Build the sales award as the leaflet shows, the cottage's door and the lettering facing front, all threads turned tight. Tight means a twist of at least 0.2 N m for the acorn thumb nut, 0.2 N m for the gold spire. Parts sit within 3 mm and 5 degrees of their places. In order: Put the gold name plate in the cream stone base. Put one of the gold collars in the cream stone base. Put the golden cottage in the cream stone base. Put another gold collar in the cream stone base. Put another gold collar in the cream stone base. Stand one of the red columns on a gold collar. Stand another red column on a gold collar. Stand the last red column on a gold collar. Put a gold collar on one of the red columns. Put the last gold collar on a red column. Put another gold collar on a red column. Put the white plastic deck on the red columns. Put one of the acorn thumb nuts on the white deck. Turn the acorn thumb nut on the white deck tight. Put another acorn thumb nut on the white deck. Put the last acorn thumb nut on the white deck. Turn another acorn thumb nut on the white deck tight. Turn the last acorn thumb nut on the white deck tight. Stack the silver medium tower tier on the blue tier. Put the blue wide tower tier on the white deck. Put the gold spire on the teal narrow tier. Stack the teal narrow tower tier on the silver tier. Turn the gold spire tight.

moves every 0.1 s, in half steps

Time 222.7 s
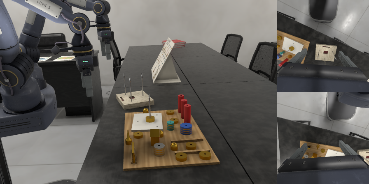C518 R448562459500600500467500594110e384461443 L453550556500600500467500595110e382465578

R497498500 L497498500
B504502495
B513507482
B526513464
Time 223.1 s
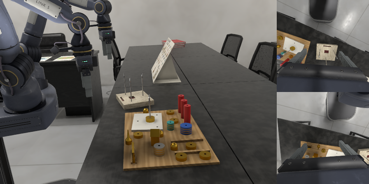C518 R448562458500600500470500595110e384461444 L456549555500600500470500596110e385465579

B538518448
B547522437
B550523432
B550523431
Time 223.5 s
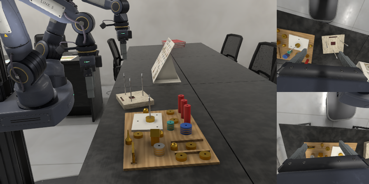C518 R452562457500600500485500599110e386461452 L475550551500600500485500599110e409465586

B545521438
B536517449
B525512465
B512506483
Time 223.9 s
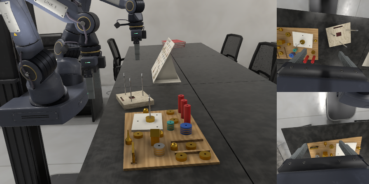C518 R455562454500600500500500600110e389461459 L492550544500600500500500600110e432465588

hold
hold
hold
hold
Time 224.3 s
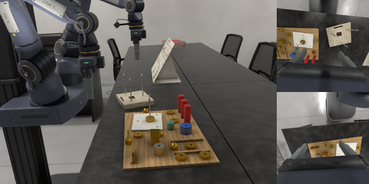C518 R455562454500600500501500600110e389461460 L492549543500600500501500600110e433465588

hold
hold
hold
R504504498500508500493
R509512494500516500500
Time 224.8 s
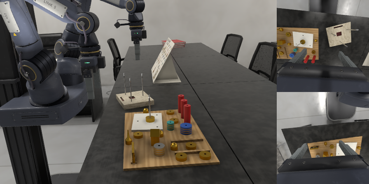C518 R455563454500600500503500600110e390461459 L492549543500600500501500600110e433465588

R517520487500526500500
R522526484500534500500
R526530482500538500493
R526530482498538499500
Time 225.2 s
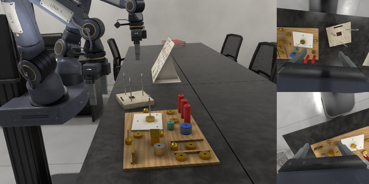C518 R460568450499600500524500597096e398462457 L492550543500600500501500600110e433465588

R526530482498538499493
R526530482498538499500
R526530482500540500493
R526530482500540500500
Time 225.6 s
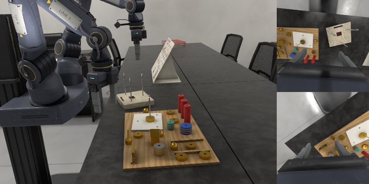C518 R466574446499600500550500587082e407464453 L492549543500600500501500600110e433465588

R527530483501540498493
R526530484498538499500
R525530483498538499493
R526528482498538499500
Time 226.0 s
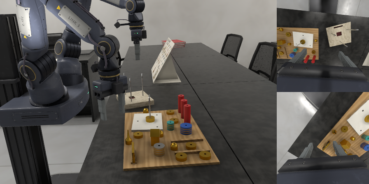C518 R471581443500600500572500570068e416467451 L492550543500600500501500600110e433465588

R526530482500538500493
R526528482500538500500
R526530482500540500493
R527530483500538497500
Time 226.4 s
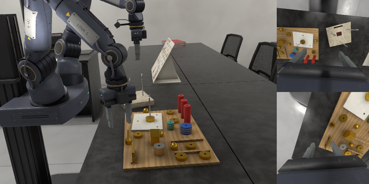C518 R476587439499600500587501550055e425471449 L492550543500600500501500600110e433465588

R527530483498538499493
R525528483498538499500
R525528483500538500493
R525528483500538500500
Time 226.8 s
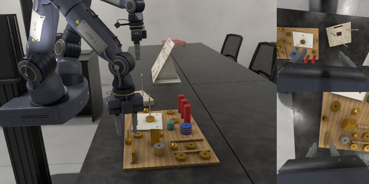C518 R483594435500600500598500521040e433476448 L492550543500600500501500600110e433465588

R519526487500530500493
R511520491498520499500
R505512496498510499493
hold
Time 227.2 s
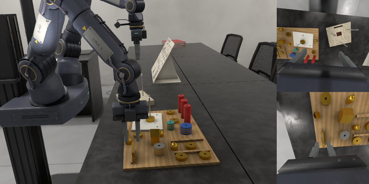C518 R486599432500600500600500505026e438479448 L492550543500600500501500600110e433465588

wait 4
R497498500500500500497
R496496502500500500497
hold
R498496503501500498497
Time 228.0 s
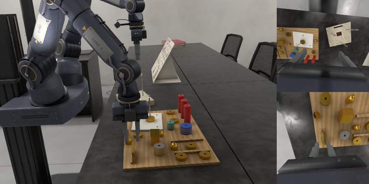C518 R486599432500600500600500505026e438479448 L492550543500600500501500600110e433465588

R499498502500500500497
hold
R499498502
hold
hold
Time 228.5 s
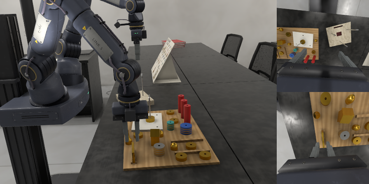C518 R486598432500600500600500505023e438479448 L492550543500600500501500600110e433465588

R498510503
R499524504
R499538504501500498500
R499544504
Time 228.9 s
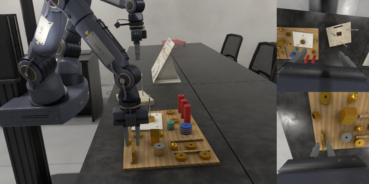C518 R486603433500600500600500505023e441482447 L492550543500600500501500600110e433465588

R498542503
R499530502
R499516502
hold
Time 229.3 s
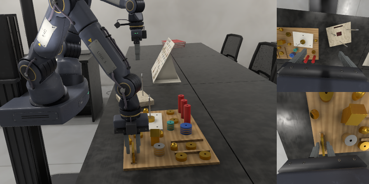C518 R486610433500600500600500505023e445486446 L492550543500600500501500600110e433465588

hold
R499496502498500499493
hold
R499498502500500500500
R499498502500500500493
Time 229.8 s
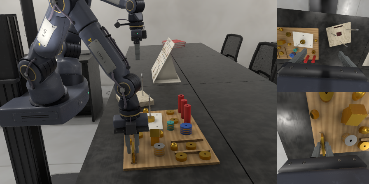C518 R486610433501600500600499505016e445485446 L492549543500600500501500600110e433465588

R499498502500500500494
R499498502500500500496
R499498502500500500497
R499498502500500500497
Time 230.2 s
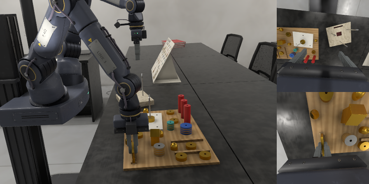C518 R486610433500600500600500505007e445486446 L492549543500600500501500600110e433465588

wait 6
L498498503
L496498505
hold
hold
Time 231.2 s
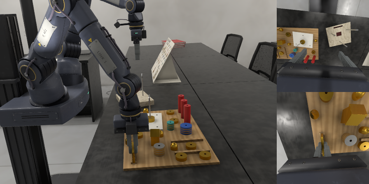C518 R486610433500600500600500505007e445486446 L492549543500600500501500600110e433465588

hold
R497476500 L498498523
R497450500 L498498550
R498418503e453458510 L498498585
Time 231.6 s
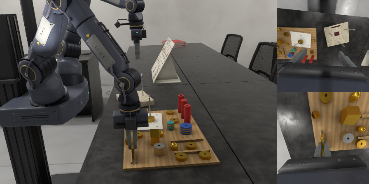C518 R486604433500600500600500505007e442483447 L492549549500600500501500600110e431464590

R497398510e442450515 L498498608
R494402535500498500500 L500498619
R489424566500496500500 L499500618
R486460594500494500500 L500500619
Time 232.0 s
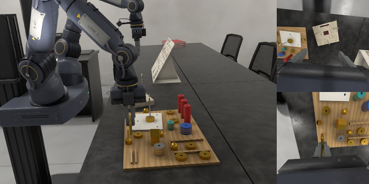C518 R485586442501600500600499507007e431473451 L492550573500600500501500600110e425463601

R485488610500494500500 L501500622
R481506618500494500500 L501498622
R483508616500494500500 L498498615
R483510616500494500500 L498498595
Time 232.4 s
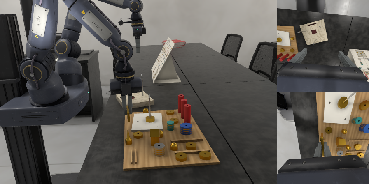C518 R481587465501600500599499511007e430469459 L492549597500600500501500600110e420463609

R484510614500494500500 L499500566
R483510616502494501500 L499500536
R482508613502494501500 L498498513
R482510613500494500500
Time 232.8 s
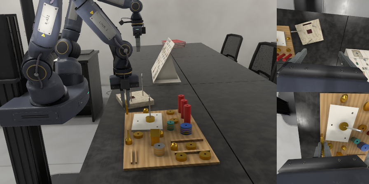C518 R478589489500600500599500515007e434468468 L492549604500600500501500600110e419463610

R483510616501494498500e527504554
R484510614501494498500e527506554
R483508611502494501500e525508560
R482508613502494501500e523510571
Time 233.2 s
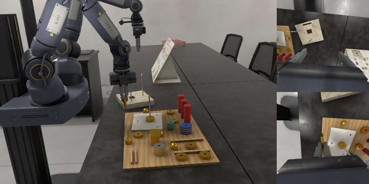C518 R475591512500600500598500520007e439469481 L492549603500600500501500600110e419463610

R482510613500494500500e519512573
R484510614501494498500
R484510614501492498500
R484508614500492500500
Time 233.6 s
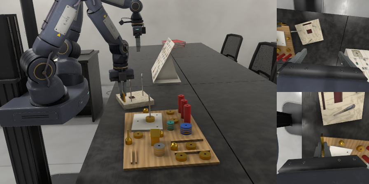C518 R472594533501600500597499524007e442472497 L492549604500600500501500600110e419463610

R482508613500494500500
R482508613503494500500
R483510611503494500500
R485512610500494500500
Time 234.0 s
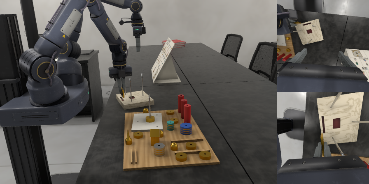C518 R468596559500600500596500529007e443477513 L492549604500600500501500600110e419463610

R483516601500494500500e505536568
R489526566
R494536528
R499526504
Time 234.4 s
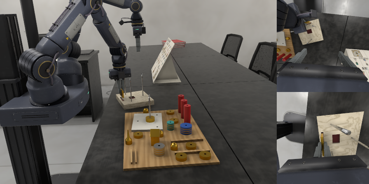C518 R466601571500600499595500531007e444483525 L492549604500600500501500600110e419463610

R498510499
hold
hold
R500498497
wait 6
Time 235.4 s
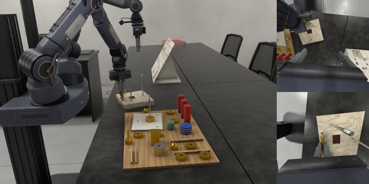C518 R466603571500600500595500530007e444484525 L492549604500600500501500600110e419463610

hold
R498498499
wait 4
R500500497 L499498494
R499500494
L499498494
hold
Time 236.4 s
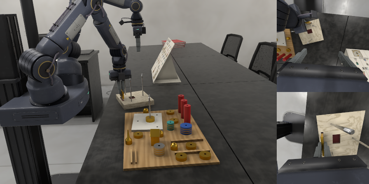C518 R466603571500600500595500530007e445484525 L492549603500600500501500600110e419463610

hold
R498508499500498500500
R498518499
R498524499
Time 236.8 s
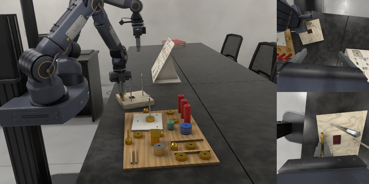C518 R466605571500600500595500531007e445485526 L492549603500600500501500600110e419463610

R498520499
hold
hold
hold
R498510496
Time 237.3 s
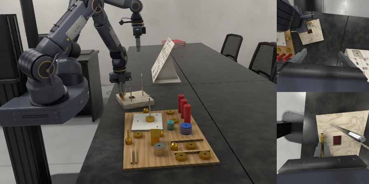C518 R466606571501600499595500531007e445486527 L492549603500600500501500600110e419463610

hold
hold
R498500496
R498490496
R497480498
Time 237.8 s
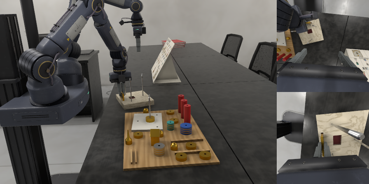C518 R466605571500600499595500531007e445486527 L493550603500600500501500600110e419463610

R497476500
R497482500
hold
hold
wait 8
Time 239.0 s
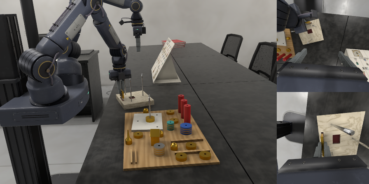C518 R466602571500600500595500531007e444484525 L492549603500600500501500600110e419463610

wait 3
R499510502
R499520502
R499522502
R498516499
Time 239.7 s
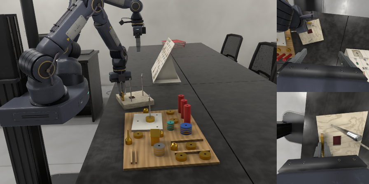C518 R466605572500600500595500531007e445486527 L492549603500600500501500600110e419463610

R498510499
hold
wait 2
R498500499
R498502499502500501513
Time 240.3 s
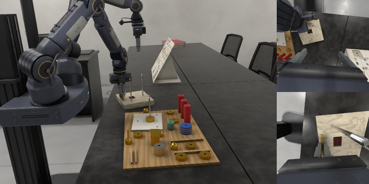C518 R466607572500600500595500531007e445487528 L492549603500600500501500600110e419463610

hold
hold
R497502498
R497496498
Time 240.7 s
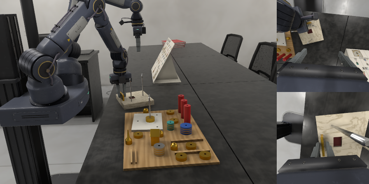C518 R466608572500600500595500531020e446487527 L492549603500600500501500600110e419463610

R497478498
R498454499
R498424499e483462465
R500402497e477454454 L498498496500498500493
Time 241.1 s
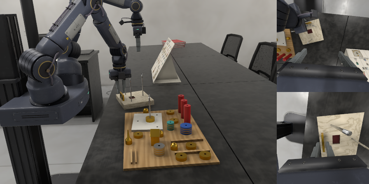C518 R466599572500600500595500531020e444483524 L492549603500600500501500600110e419463610

R501390496e470450449 L502502487499492502500
R498390489e469454448 L506508475496484502500
R500408463500504500500e472456440 L513514462495474504500
R503436431500508500500e476460431 L515518452492466504500
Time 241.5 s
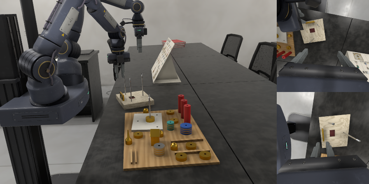C518 R466578569500600501595500530020e437473512 L494551599498600497490502599103e422464609

R507472406500510500500e484468429 L518520444492462504493
R507502391500510500500e489478433 L520522442491460506500
R505520390498510499500e493486438 L520520445491462506493
R505522390498510499500e493488441 L520520445490460503500
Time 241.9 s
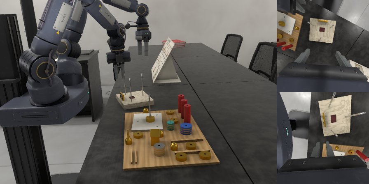C518 R468576551500600501597500525020e435467498 L498555589496600492466507594090e430466605

R507520389500512500500 L520520445490460503493
R507520389499512502500 L521520444489460505500
R511522389499512502500 L520520445491462506493
R514522392500510500500 L519520447492462504500
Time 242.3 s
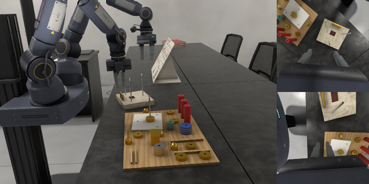C518 R470580529500600500599500517020e433465486 L503560578496599483441511580076e436468600

R522520392500510500500 L520520445492460504493
R529520395498510499530 L521520444489460505500
R540520401498510499500 L522520446489460505493
R548518404500510500500 L522520446489462505500
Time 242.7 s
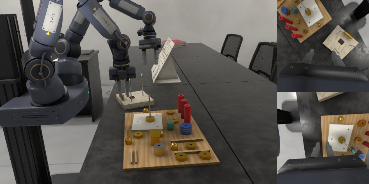C518 R477585504500600501600500508021e434466477 L508565565498597476418513556061e441470595

R552518404500510500500 L522520446492462504493
R553518403498510499500 L522520446492460504500
R553518403498510499500 L522520446491460506493
R554518406500510500500 L522520446489460505500
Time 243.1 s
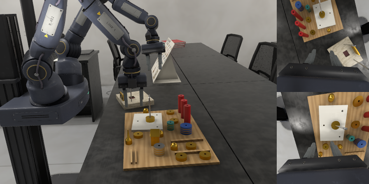C518 R487589487500600501600500502050e439471470 L512569556502596471407512534048e446473590

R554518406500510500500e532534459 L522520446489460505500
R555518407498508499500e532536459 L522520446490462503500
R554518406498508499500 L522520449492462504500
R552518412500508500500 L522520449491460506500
